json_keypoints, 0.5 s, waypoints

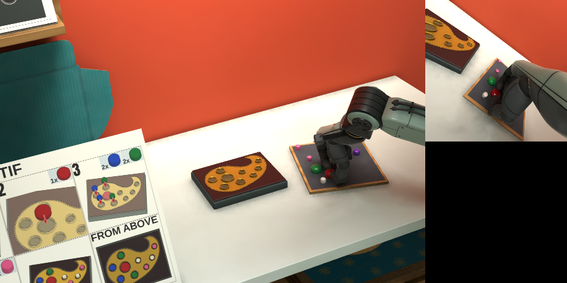R 412 378 10, 0 0 -100, 100 8 0, 9, tips 22 36 128, 24 75 130, 8 53 87, -13 49 77. Camera -843 790 899, 85 -10 -51, -16 -99 -7
{"arm": {"points": [412.0, 378.0, 130.5, 398.0, 376.6, 10.5, 426.5, 379.0, 10.5], "thumb": [22.1, 36.1, 127.9], "index": [23.7, 75.0, 129.9], "middle": [8.0, 52.6, 86.6], "ring": [-13.3, 48.8, 76.8]}}

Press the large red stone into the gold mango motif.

{"arm": {"points": [416.9, 415.2, 165.6, 407.2, 414.1, 45.6, 427.1, 416.2, 45.6], "thumb": [22.7, 42.1, 126.4], "index": [25.1, 68.7, 128.3], "middle": [8.0, 52.6, 78.7], "ring": [-13.3, 49.7, 71.0]}}
